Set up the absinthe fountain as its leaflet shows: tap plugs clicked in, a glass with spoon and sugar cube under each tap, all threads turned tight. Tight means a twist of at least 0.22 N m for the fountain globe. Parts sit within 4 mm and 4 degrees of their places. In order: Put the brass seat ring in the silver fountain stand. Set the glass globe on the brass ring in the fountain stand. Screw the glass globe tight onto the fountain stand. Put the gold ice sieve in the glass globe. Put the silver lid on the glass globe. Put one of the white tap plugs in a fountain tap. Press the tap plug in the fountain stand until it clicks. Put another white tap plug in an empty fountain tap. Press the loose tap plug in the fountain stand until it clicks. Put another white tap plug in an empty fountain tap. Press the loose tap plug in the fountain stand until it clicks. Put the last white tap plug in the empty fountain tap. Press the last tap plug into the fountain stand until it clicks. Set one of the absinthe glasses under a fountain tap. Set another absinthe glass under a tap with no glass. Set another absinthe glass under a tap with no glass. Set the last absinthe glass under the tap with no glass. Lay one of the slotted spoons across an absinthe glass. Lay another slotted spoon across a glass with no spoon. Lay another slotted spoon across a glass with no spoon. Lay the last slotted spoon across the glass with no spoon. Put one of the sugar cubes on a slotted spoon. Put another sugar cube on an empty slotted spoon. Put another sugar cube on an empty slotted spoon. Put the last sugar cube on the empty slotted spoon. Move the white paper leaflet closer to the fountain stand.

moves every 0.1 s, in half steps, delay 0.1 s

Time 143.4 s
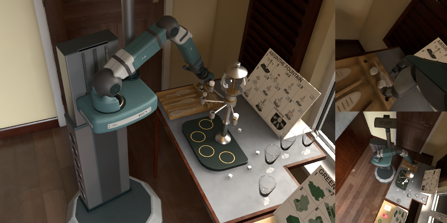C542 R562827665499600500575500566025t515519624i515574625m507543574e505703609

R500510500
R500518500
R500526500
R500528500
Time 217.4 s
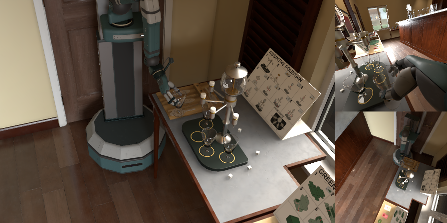C542 R526808622575564485480501402054t515510624i524581625m506578625e482689666

B499502586
B499502587
R500500502 B499502586
B498502586
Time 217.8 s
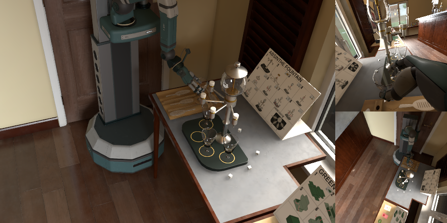C542 R554808648576564505506501400054t515510624i524581625m506578625e500689679

B498502585
B499502586
B499502585
B499502583
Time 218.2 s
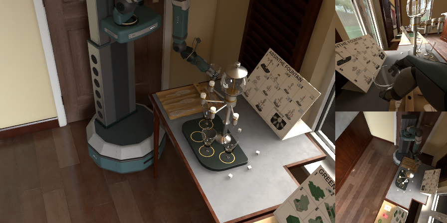C542 R574808681572564525532501405054t515510624i524581625m506578625e513689697

B499502581
B500502579
B499502577
B499502574
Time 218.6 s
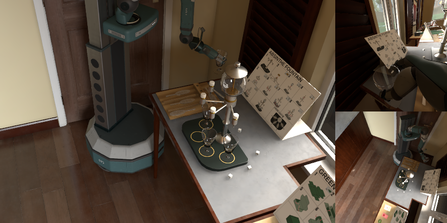C542 R585808716564564542554501416054t515510624i524581625m506578625e522689716

B499502572
B500502570
R500498498 B499502566
B499502562
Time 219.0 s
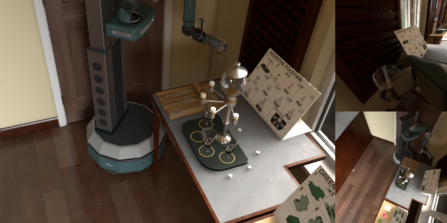C542 R587808747553564555571501430054t515510624i524581625m506578625e526689735

B499503561
B499503557
B499503552
B498503549
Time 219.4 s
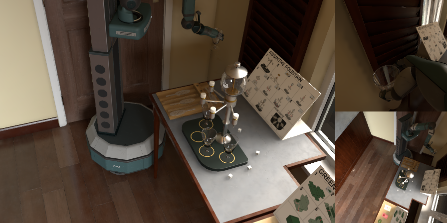C542 R584808773543564564583500444054t515510624i524581625m506578625e525689750

B498503545
B498503541
B498503537
R500500498 B498503533
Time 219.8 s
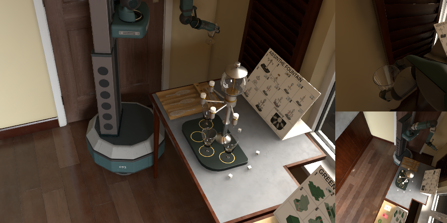C542 R578808792534564569589500455054t515510624i524581625m506578625e523689762

B498503529
B498503524
B498503520
B498503516
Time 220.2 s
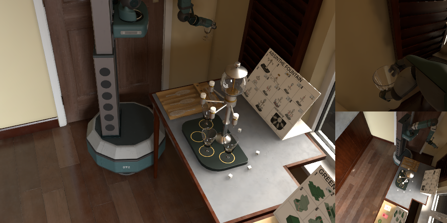C542 R573808803528564571593500463054t515510624i524581625m506578625e521689769

R502498498 B498503511
B498503506
hold
hold
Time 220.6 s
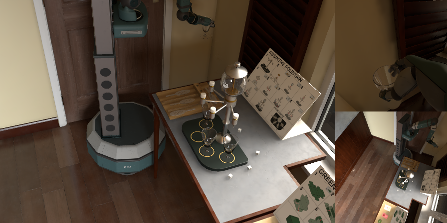C542 R571808806526564572594500465054t515510624i524581625m506578625e520689772

hold
hold
R505498481500504500500 B500500500
R512494460500510500500
R519492436500514500500
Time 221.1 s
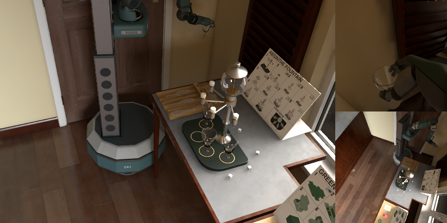C542 R572808805527564572593500464054t515510624i524581625m506578625e520689771

R520490420500518500500
R522484402500522500500
R521480386500526500500
R516478376500528500500
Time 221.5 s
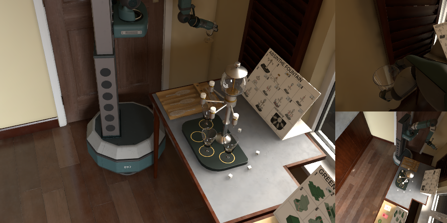C542 R577806788536564567588500452054t515510624i524581625m506578625e522687762

R511478375500528500500
R505476374500528500500
R499476373500530500500
R495476371500530500500
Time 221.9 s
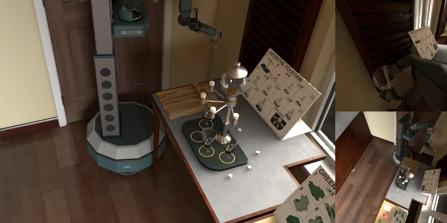C542 R580801762550564558576501435054t515510624i524581625m506578625e521682747

R489478372498530500500
R483480373498530500500
R477482374498530500500
R471486373500530500500
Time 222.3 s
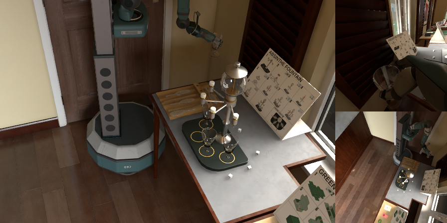C542 R579796735561564546560501420054t515510624i524581625m506578625e516677734

R465490374500530500500
R459494377498530500500
R455498377498530500500
R450500380500532500500
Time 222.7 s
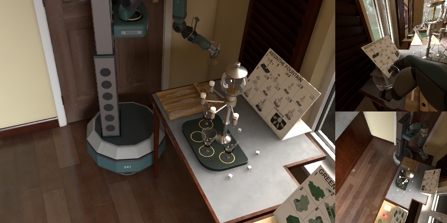C542 R572794708570564531540500409054t515510624i524581625m506578625e511675721

R444502383500532500500
R438504386498530500500
R434506387498530500500
R429506389500532500500
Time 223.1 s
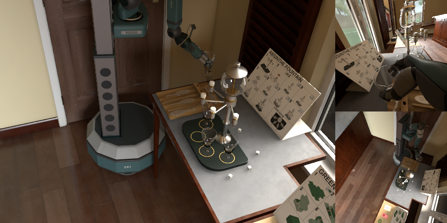C542 R562794682575564515519500402054t515510624i524581625m506578625e505676709

R423506394500532500500
R418506397498530500500
R414508402498530500500
R409508407500530500500
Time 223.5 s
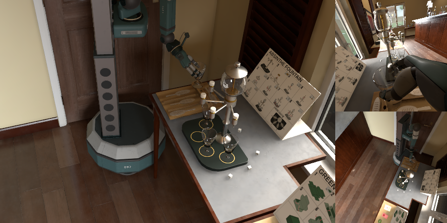C542 R547796659577564497496500400054t515510624i524581625m506578625e497677698

R406508411500530502500
R409508423500528502500
R417508434498524500500
R432506450498520500500
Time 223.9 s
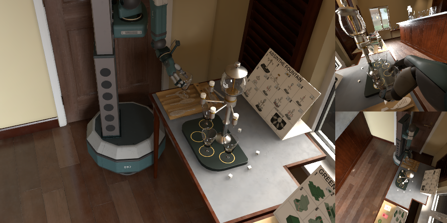C542 R528798640574565482475501403054t515510624i524581625m506578625e488679689

R446504464500514500500
R469502480500508500500
hold
hold
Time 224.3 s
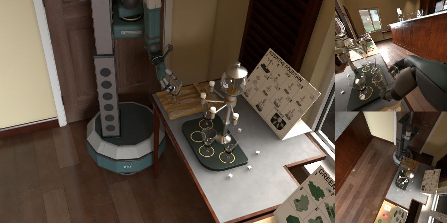C542 R517799632572564473465501406054t515510624i524581625m506578625e483680684

hold
hold
R498498500
R496498501
